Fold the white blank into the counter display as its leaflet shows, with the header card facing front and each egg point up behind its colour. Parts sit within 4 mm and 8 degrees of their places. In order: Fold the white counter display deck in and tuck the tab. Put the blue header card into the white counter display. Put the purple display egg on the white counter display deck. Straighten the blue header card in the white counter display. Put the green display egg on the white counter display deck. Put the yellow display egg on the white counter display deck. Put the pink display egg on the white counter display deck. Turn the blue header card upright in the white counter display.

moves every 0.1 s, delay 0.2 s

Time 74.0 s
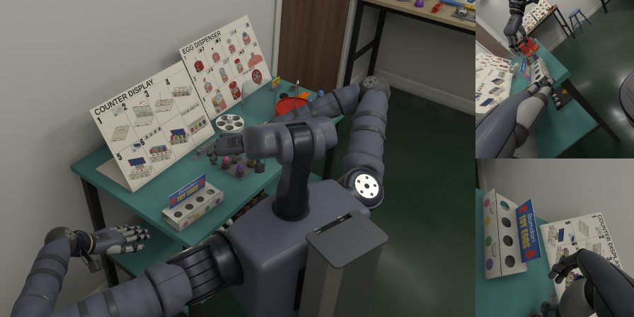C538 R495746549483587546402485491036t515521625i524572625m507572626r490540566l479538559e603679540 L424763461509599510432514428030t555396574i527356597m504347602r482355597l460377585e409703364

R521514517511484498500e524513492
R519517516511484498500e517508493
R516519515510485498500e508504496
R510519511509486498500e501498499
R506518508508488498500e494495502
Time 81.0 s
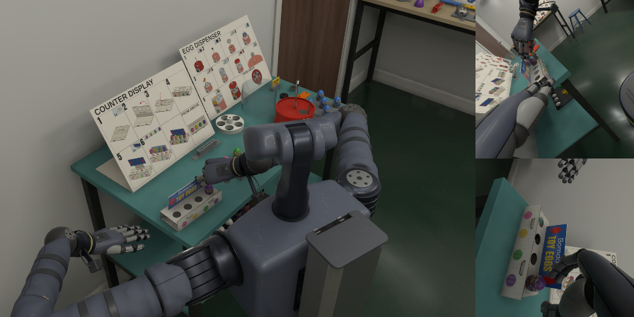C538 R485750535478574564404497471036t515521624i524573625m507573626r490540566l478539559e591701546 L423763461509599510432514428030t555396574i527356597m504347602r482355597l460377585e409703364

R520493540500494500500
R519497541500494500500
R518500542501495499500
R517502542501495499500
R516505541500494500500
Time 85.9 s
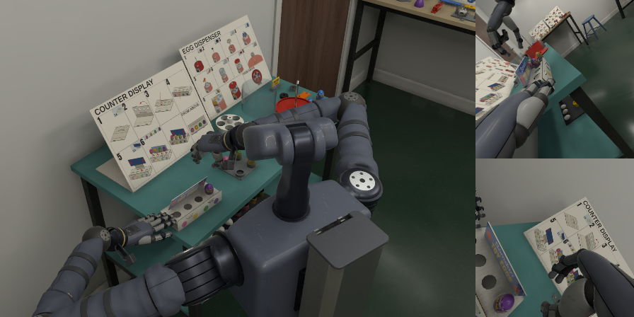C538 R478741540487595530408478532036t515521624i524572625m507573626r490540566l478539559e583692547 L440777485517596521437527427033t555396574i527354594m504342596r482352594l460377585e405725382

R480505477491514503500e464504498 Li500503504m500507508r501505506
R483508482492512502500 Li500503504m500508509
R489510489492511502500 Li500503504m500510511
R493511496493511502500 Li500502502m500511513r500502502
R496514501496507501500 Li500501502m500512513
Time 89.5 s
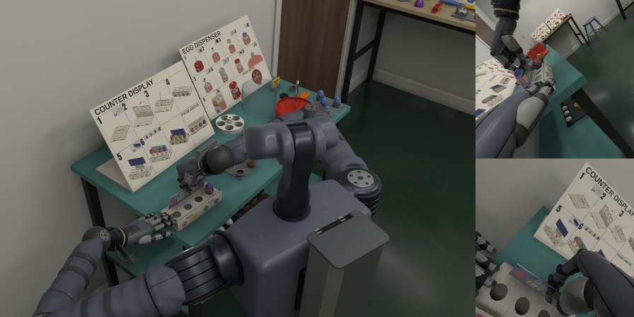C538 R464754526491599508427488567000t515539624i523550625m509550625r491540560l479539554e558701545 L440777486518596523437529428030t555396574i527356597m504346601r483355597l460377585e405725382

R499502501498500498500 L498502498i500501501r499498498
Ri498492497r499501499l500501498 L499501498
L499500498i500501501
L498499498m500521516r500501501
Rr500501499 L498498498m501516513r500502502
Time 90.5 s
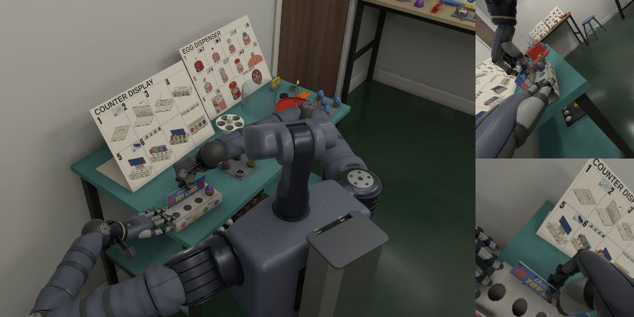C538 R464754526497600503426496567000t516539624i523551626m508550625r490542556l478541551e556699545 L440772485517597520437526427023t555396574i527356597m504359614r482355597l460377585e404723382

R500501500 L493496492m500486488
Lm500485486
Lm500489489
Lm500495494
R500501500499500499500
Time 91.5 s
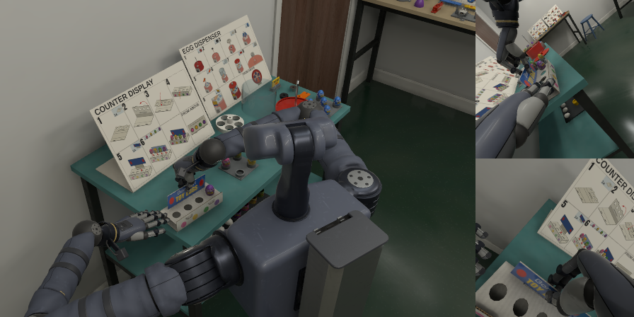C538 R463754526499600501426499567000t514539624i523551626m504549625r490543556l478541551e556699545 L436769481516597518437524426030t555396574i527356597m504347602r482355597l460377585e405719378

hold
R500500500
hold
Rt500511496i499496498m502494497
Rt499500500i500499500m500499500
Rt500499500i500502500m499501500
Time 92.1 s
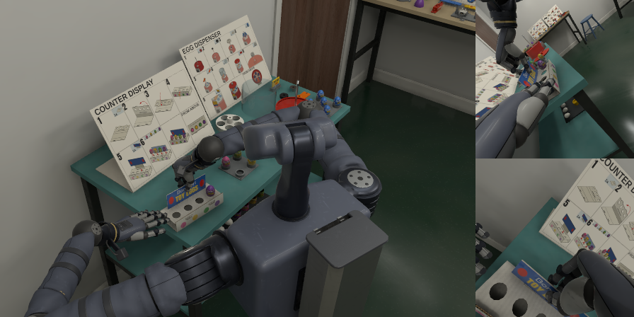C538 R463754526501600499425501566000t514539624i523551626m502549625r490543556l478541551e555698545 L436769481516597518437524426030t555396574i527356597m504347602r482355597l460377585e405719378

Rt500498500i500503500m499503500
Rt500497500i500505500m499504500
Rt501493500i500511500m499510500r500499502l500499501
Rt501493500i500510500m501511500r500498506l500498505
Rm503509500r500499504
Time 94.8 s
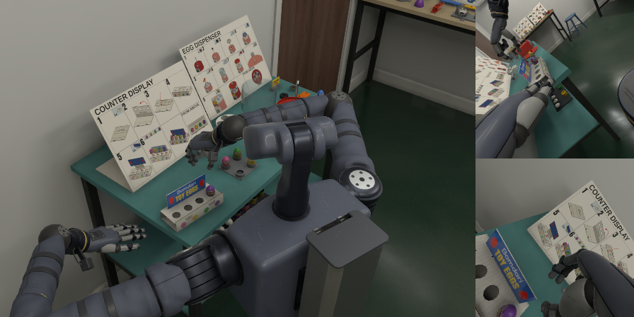C538 R478741544499598522407491536035t515522625i523572626m506572625r490540566l479539559e579692547 L420763463510599510429514431030t555396574i527356597m504347602r482355597l460377585e407706367

R521504526510486499500
R521505526510485500500
R520506526510485500500e530500493
R520507526510486499500e526501493
R520507526509486499500e524503493
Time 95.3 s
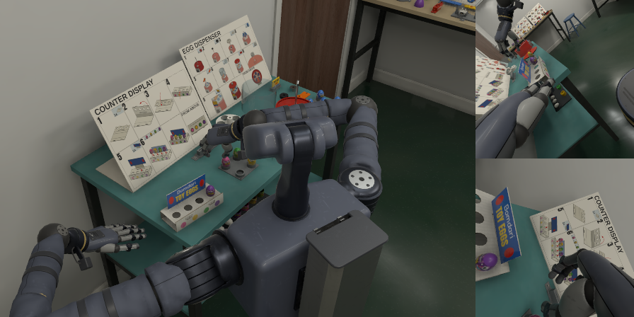C538 R489744558491592539401488507035t515522625i523572626m506572625r490540566l479539559e596694544 L420763463510599509428514432030t555396574i527356597m504347602r482355597l460377585e407707368

R520509526509486499500e524501492
R520511527510486499500
R519512526510485499500
R518513525510485499500
R517516524510486500500
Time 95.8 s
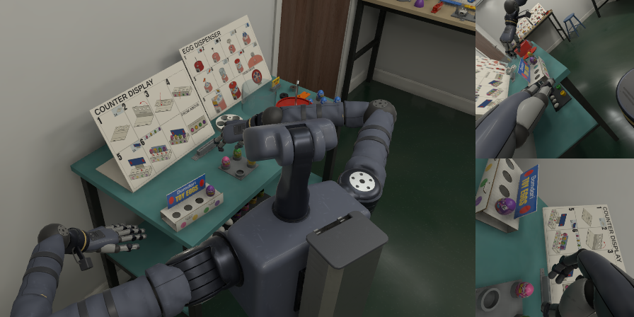C538 R499749573480584551403491478035t515522625i523572626m506572625r490540566l479539559e608695541 L420763463510599509428514432030t555396574i527356597m504347602r482355597l460377585e407707367

R515518522510486500500
R511519517509487499500
R506518510508488499500
R501519505505493499500
R499520503
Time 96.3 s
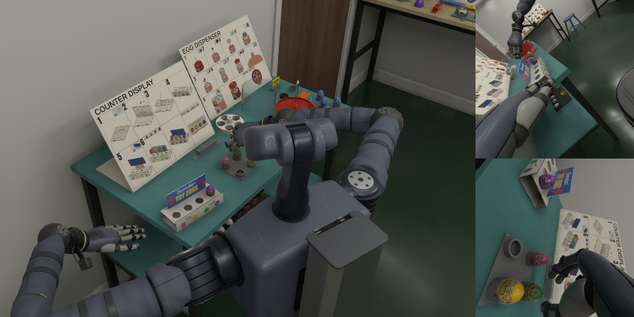C538 R505757583468575558410496456035t515522625i523572626m506572625r490540566l479539559e612700539 L420763463510599509428514432030t555396574i527356597m504347602r482355597l460377585e407707367

R498516502
R499512501e497503501
R500506500e498498501
hold
hold
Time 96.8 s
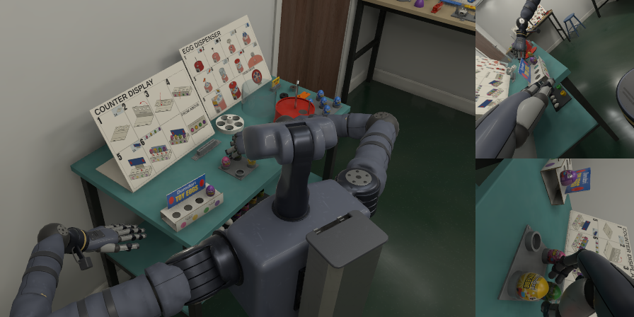C538 R504765585467574558412498452035t515522625i523572626m506572625r490540566l479539559e610705540 L420763463510599509428514432030t555396574i527356597m504347602r482355597l460377585e407707368

hold
R500500500t500506500i500494500m500496500
Ri500493500m500495500
Rt500506500i500493500m500495500
Rt500501500i500493500m500495500
Ri500498500m500495500
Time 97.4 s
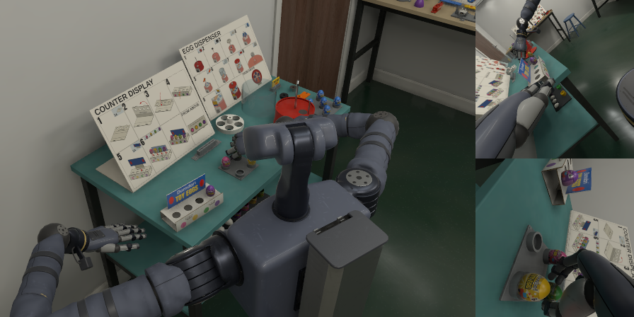C538 R504765585467574559412498452026t515526625i524567626m506568625r490540566l479539559e610704540 L420763463510599509428514432030t555396574i527356597m504347602r482355597l460377585e407707368

Ri500499499m500497499
Rt501509498i499495498r500501499
Rt502516496i499492498m500496498r500500497l500500497
R500499500i499492498
R500495500m500495498r500500497
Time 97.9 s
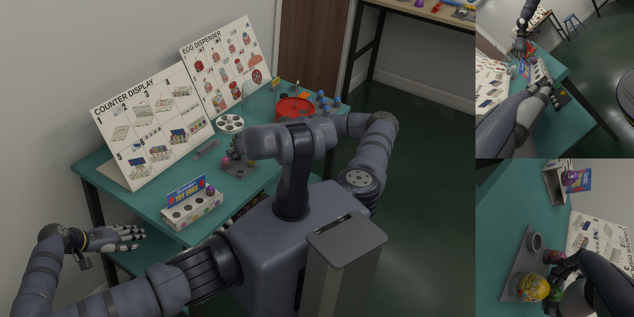C538 R504765585466574559412498452024t515526625i524564626m506565625r490540566l479539559e610704540 L420763463510599509428514432030t555396574i527356597m504347602r482355597l460377585e407707367

R500490500t501513497i499492498r500500497l501501498
R501482499r500500497l501501498
R501475497r500500497l500501498
R497471488500501500500
R493471477500503500500r500500497l500500498
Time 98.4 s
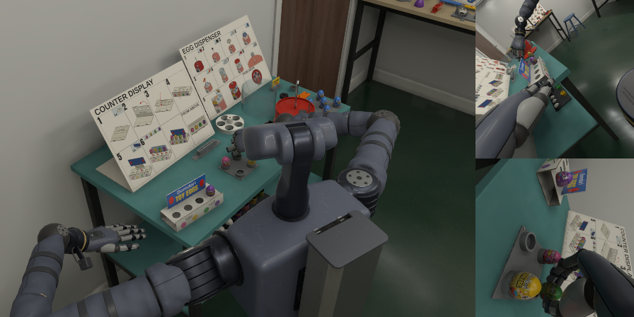C538 R504761585466574559412498452022t515527624i524564626m506565625r491540561l479540555e611703540 L420763463510599509428514432030t555396574i527356597m504347602r482355597l460377585e407707368

R487476465500504500500
R483482457500505500500r499501498l500501498
R480488453499505500500
R479491453499505501500
R478494453499505501500t501514497m500494498r500501499l500501499
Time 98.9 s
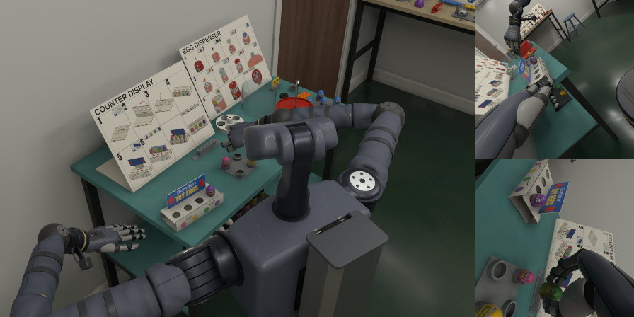C538 R500748570470574561410498457022t515527625i524564626m506565625r490540558l479541553e612695539 L420763463510599509428514432030t555396574i527356597m504347602r482355597l460377585e407707368

R477497453500505501500
R477500453500505500500t502515496i499491498r500502499l500500499
R476504453500505500500e458508513
R476509455500505501500t502516495i498491497m500493497e451509511
R476513457499505501500
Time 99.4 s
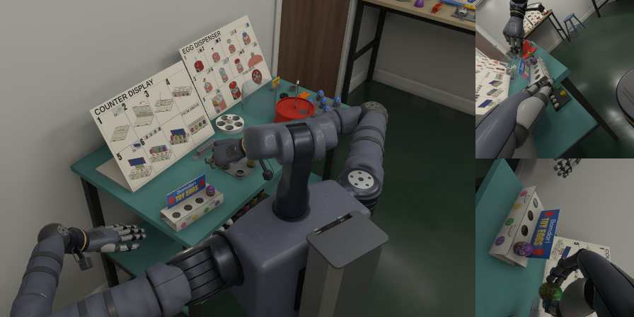C538 R488745544475574563406497465022t514527625i524564626m506565625r490542556l478542551e599699544 L420763463510599509428514432030t555396574i527356597m504347602r482355597l460377585e407707368

R478519464499505500500
R481521474500504500500t502518495i498490497m499492497
R487522486500504500500
R493518495500504500500
R497510499i499490497
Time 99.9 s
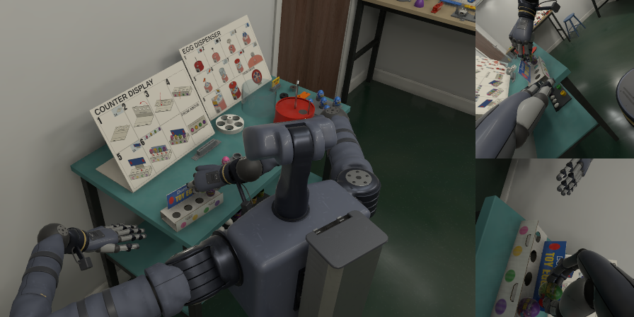C538 R476753524480574564403497474022t515527624i524564626m506565625r490543556l478542551e573707547 L420763463510599509428514432030t555396574i527356597m504347602r482355597l460377585e407707368

hold
hold
hold
R500504499
R500507499499500500500
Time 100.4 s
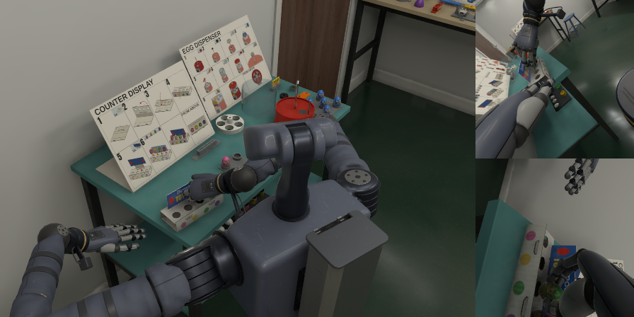C538 R474758522483574565403497478022t515528624i524563626m506565625r490543556l478542551e569711546 L420763463510599509428514432030t555396574i527356597m504347602r482355597l460377585e407707368

R500507499
R500505500
hold
hold
hold
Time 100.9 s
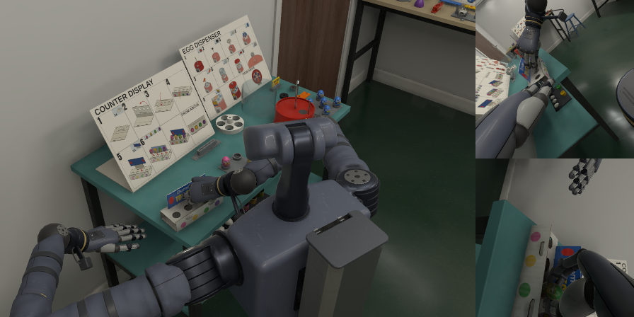C538 R474761522483575564403497478022t515528624i524563626m506565625r490543556l478542551e569713546 L420763463510599509428514432030t555396574i527356597m504347602r482355597l460377585e407707368

Rt501509498i499495499m500496499
Rt500499500i500500501m500499500
Rt500498500i500502500m500501500
Rt500498500i500503500m500503500
Rt500497500i500504499m500504500
Rt500495500i500508500m500506500r500499502l500499501
Rt500496500m500504500r500497503l500500503
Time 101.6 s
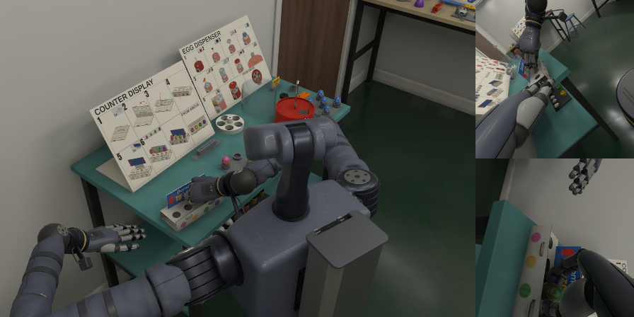C538 R474761522483575564403496478026t514525625i524565626m506567625r490543556l478542551e569713546 L420763463510599509428514432030t555396574i527356597m504347602r482355597l460377585e407707368

Ri500504500r500498506l500499503
Rt501500500m501501500r500499504l501498506
Rr500500503
Rr500500502l500500503
Rr500500502l500500502
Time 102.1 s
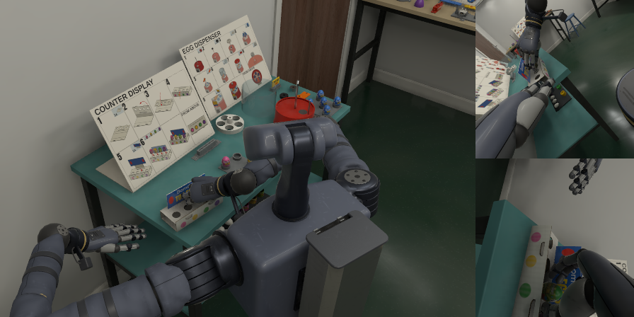C538 R474761522483575564403496478037t514521625i524573626m506572625r490540561l478540555e569713546 L420763463510599509428514432030t555396574i527356597m504347602r482355597l460377585e407707368

Rr500500502
Rr500500502
R500498499r500500502
R500493499l501500501
R501484499
R502476498e500482502
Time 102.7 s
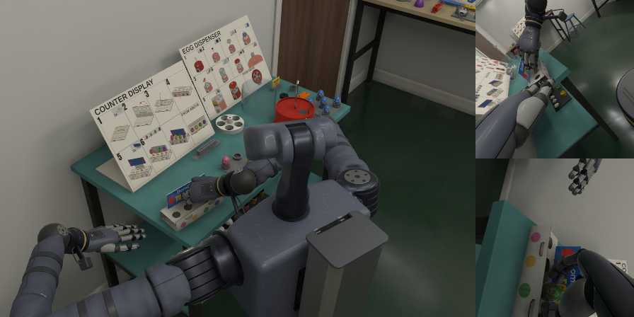C538 R474760522483575564403496478036t515521625i524573626m507573625r490540565l478539559e569713546 L420763463510599509428514432030t555396574i527356597m504347602r482355597l460377585e407707368

R508474504500499500500
R519478515500497500500
R529484527500496499500
R534488535500495499500
R535493539501495500500
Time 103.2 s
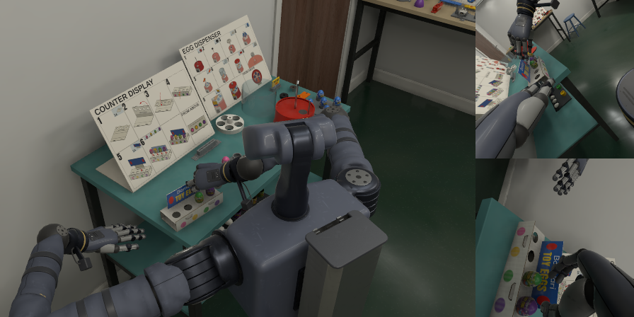C538 R479749526481574564403497475036t515521625i524573626m507573625r490540566l479539560e575705547 L420763463510599509428514432030t555396574i527356597m504347602r482355597l460377585e407707368

R535497540501495500500e560489485 Le500501500
R534500541500494499500
R534502542500494499500
R534505542500495499500
R533508542501495499500
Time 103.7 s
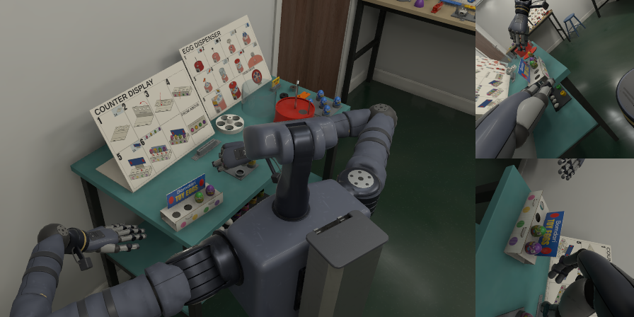C538 R498746547475574562406498465036t515521625i524573626m507573625r490540566l479539560e607699541 L420763463510599509428514432030t555396574i527356597m504347602r482355597l460377585e407707368

R531512541501494499500
R529516539501494499500
R523519533501495499500
R515522524501495499500
R507523514
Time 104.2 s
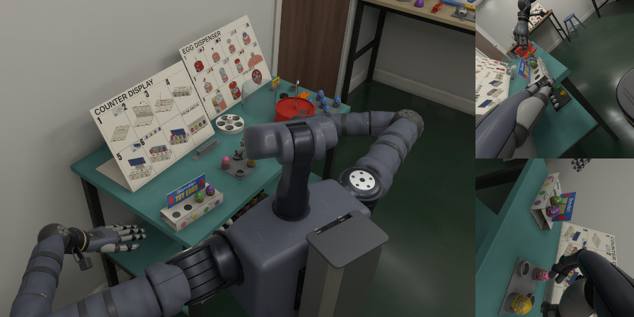C538 R516754571469574560411500455036t515521625i524573626m507573625r490540566l479539560e624698532 L420763463510599509428514432030t555396574i527356597m504347602r482355597l460377585e407707368

R501522506500498500500
R499519502e494503505
R499514501
R499508500
R500504500
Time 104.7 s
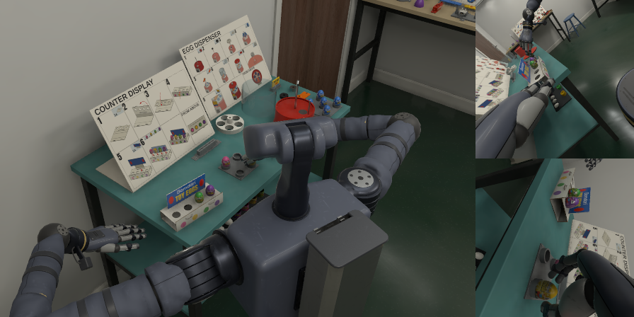C538 R517764575467574559412500452036t515521625i524573626m507573625r490540566l479539560e623701533 L420763463510599509428514432030t555396574i527356597m504347602r482355597l460377585e407707368

R500501500
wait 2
Rt500505500i500493500m500495500
hold
Rt500505500i500493500m500495500
Rt500505500i499493500m500495500
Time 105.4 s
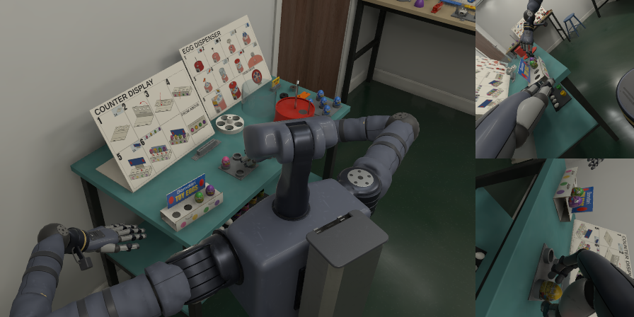C538 R517765575467574559413500452031t515523625i524569626m507570625r490540566l479539560e622701533 L420763463510599509428514432030t555396574i527356597m504347602r482355597l460377585e407707368

Rt500500499i499498499m500495500
Rt500499500m500494500
Rt500506499i499494499m500498499
Rt501514497i499491498m500497498r500500498l500500498
Rt501516496m499496497r500500497
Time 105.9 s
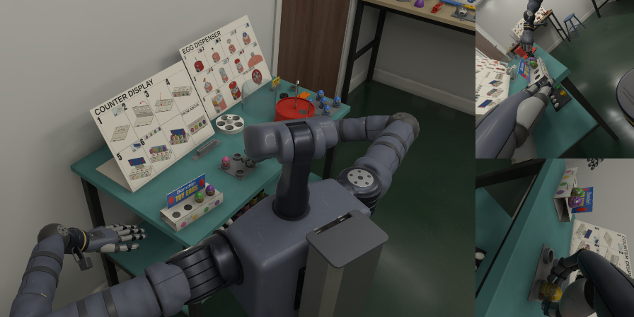C538 R517765575467574559413500452026t515524625i524565625m507564626r490540566l479539560e622701533 L420763463510599509428514432030t555396574i527356597m504347602r482355597l460377585e407707368

Rl501500497
R500498500i499491498r500500497
R500494500m500495498r500500497l501500498
R500486500m500494498l500500498
R501477499r500500497l500500498
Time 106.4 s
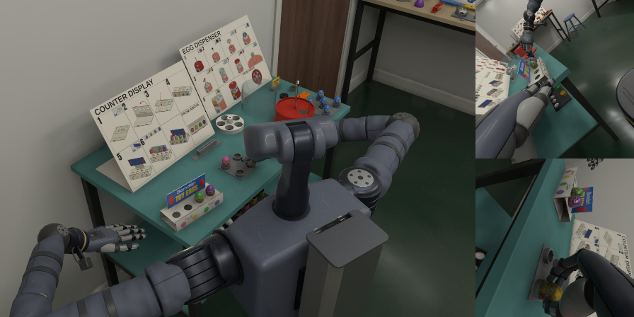C538 R517765575467574559412500452023t515527624i524564626m506565625r490540562l479539557e622701533 L420763463510599509428514432030t555396574i527356597m504347602r482355597l460377585e407707368

R498472493500501500500t502514496l500500498
R492472484500502500500t502515496i498490497r500501497l500501498
R483475475500503500500l500501498
R475480467500504500500l500501498
R471485462500505501500t502516496m500493498r500501499e482493511
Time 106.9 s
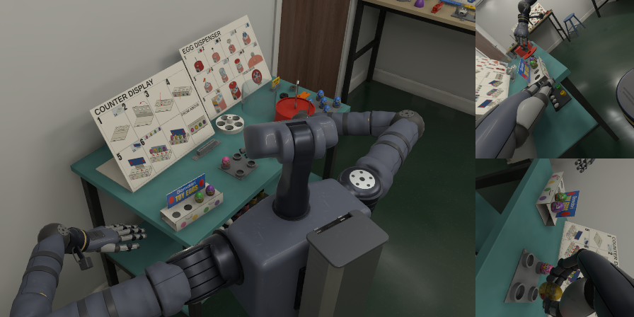C538 R513751569469574560411500454022t514527624i524564626m506565625r490541558l479540553e623697532 L420763463510599509428514432030t555396574i527356597m504347602r482355597l460377585e407707368

R469489460499505501500l500501499
R468492460499504501500r499501499l500501499
R468494461500504502500
R468497461500505502500
R467499461499505501500t502517496m500493497r500502499
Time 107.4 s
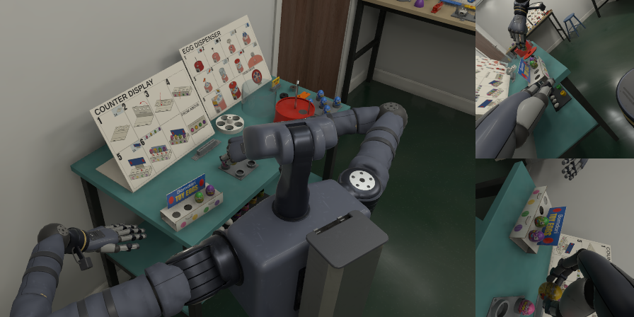C538 R497745548473573562408499461022t514527624i524564626m506565625r490542557l478542551e610696540 L420763463510599509428514432030t555396574i527356597m504347602r482355597l460377585e407707368

R466501461499504501500e447504516
R466504461500504501500
R466508462500504501500
R466512464500504501500
R469515469500504501500e442514497
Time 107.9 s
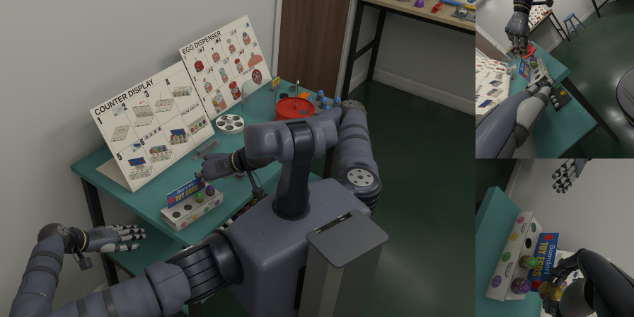C538 R479747526477573564405497469022t514527625i524564626m506565625r490543556l478542551e579701547 L420763463510599509428514432030t555396574i527356597m504347602r482355597l460377585e407706368

R473520475500504501500
R480520484500503501500
R488518492500503501500
R495513498t503518495i499489497
R498506500500501500500
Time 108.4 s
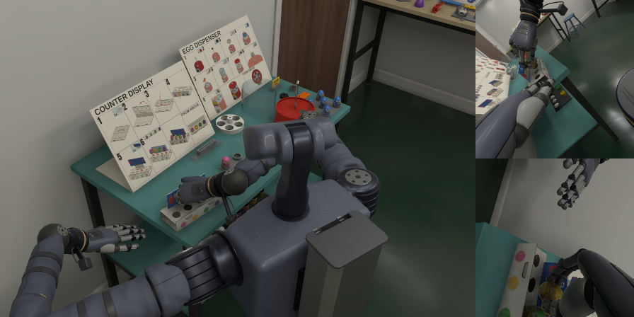C538 R466755515480573565403495476022t514527625i524564626m506565625r490543556l478542551e559708545 L420763463510599509428514432030t555396574i527356597m504347602r482355597l460377585e407707368

hold
R500500499
hold
R501502500
R500506500501500501500
R500508500
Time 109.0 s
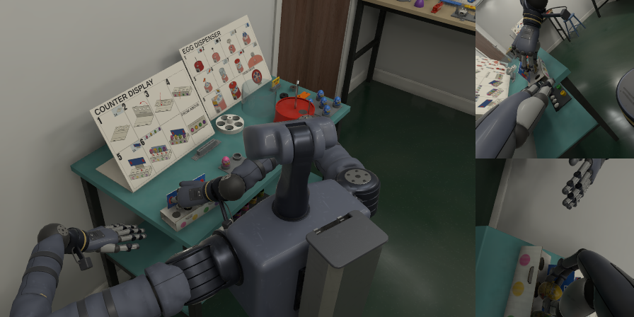C538 R466758515481573565403495477022t515527625i525564626m507565625r490543556l478542551e556711544 L420763463510599509428514432030t555396574i527356597m504347602r482355597l460377585e407707368

R500506500
R500503500
hold
hold
Rt502514497i498492498m500495498
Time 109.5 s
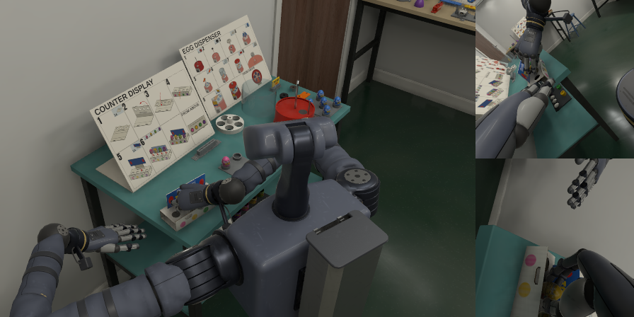C538 R465761515481573566403495478022t515527625i525564626m507565625r490543556l478542551e556713544 L420763463510599509428514432030t555396574i527356597m504347602r482355597l460377585e407707368

Rt501505499i499497499m500498499
R500501500t500499500i500501500m500501500
Rt500498500i500502500m500502500
Rt500497500i500503500m500503500
Rt500496500i500504500m500504500
Rt500494500i500510499m500506500r500498504l500498504
Rt500498500i499510499m500504500r500499503l500499503
Ri499508499r500498507l501498506
Rt501501500i499500500r500499504l501500503
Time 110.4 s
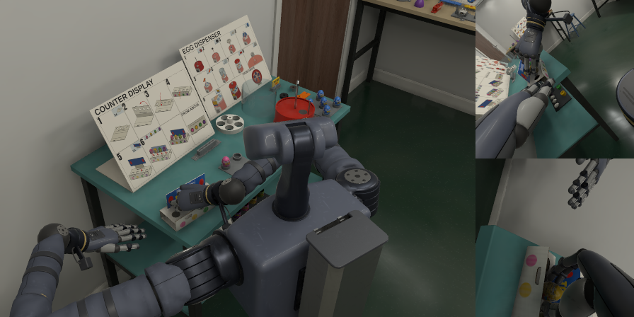C538 R465761515481573566403495477033t514521625i524569626m507570625r490543557l478541552e556714544 L420763463510599509428514432030t555396574i527356597m504347602r482355597l460377585e407707368

Ri500497500r500500504l500500503
Rr500500502l500500502
Rr500500502
Ri500499500
R501499500r500500502l501500501
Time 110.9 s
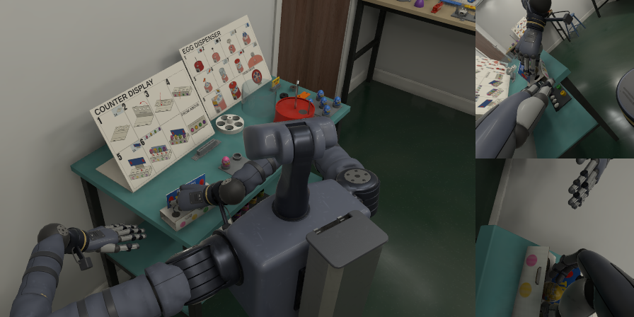C538 R465761515481573566403495477036t515521625i524573625m507572625r490541564l478540558e556714544 L420763463510599509428514432030t555396574i527356597m504347602r482355597l460377585e407707368

R501494500r500499501
R501489499r500499501
R501481498e499486502
R503474500e502480503
R511475510500498500500
R519480523500496499500
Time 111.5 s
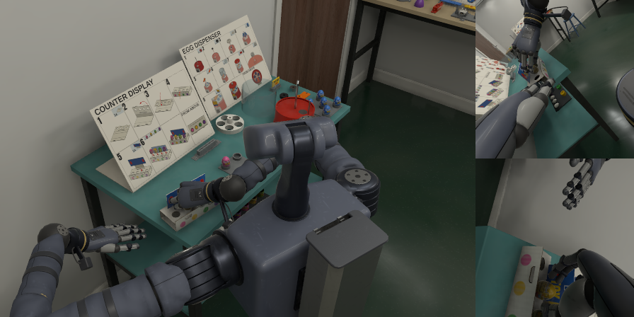C538 R466756514481572566403495477036t515521625i524572625m507572625r490540566l479540559e556711544 L420763463510599509428514432030t555396574i527356597m504347602r482355597l460377585e407707368

R523486535500495499500
R525491542500495499500
R524495545501495499500
R523498545501495499500e551488495 Le500500500
R523501545500494499500
